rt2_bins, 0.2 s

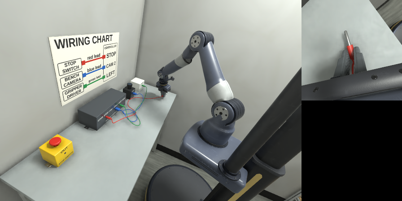R 526 -214 32, -2 -35 -94, -100 6 0, 12. Base. Camera 62 679 576, 46 -72 -53, -76 -62 18

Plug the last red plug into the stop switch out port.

0 124 154 141 128 128 145 255 128 128 128
